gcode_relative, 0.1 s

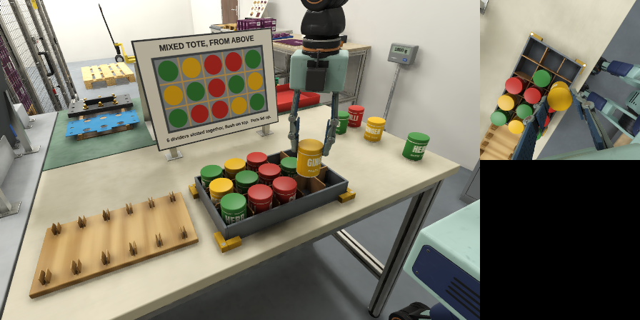R 372 113 162, 0 -2 -100, -70 -71 1, 52. Base. Camera -17 454 436, 77 -35 -53, -43 -90 -4

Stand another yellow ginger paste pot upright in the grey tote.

G91 G1 X0.0 Y0.0 Z0.0 A0.0 B0.0 C0.0 S44.8
